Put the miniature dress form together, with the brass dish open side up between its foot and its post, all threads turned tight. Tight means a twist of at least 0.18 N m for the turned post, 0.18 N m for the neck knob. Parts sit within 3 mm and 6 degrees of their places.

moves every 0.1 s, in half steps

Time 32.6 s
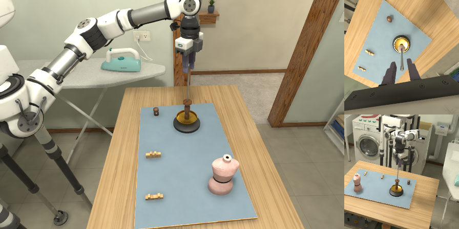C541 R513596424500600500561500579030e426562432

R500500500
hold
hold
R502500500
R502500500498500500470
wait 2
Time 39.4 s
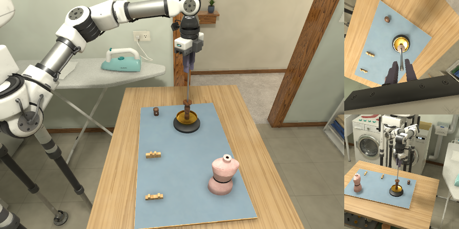C541 R513597424501600500563500578019e423552429

R500500500
hold
hold
R500500500500508500500
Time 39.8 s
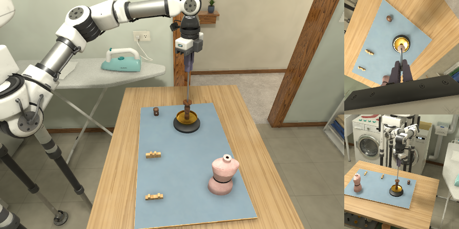C541 R513597424500600500561500579007e424552429

R500500500500548500500
R500500500502594500500
R500500500502620500500
R500500502500626500500
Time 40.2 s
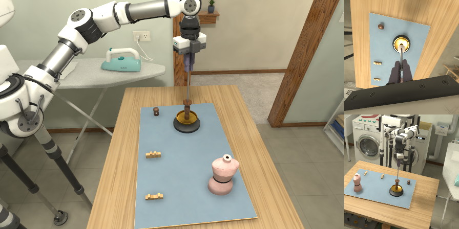C541 R513597424500600500592500538007e424555430

R500500502500626500500
R500500502500628500500
R500500500500628500500
R500500500500628500500
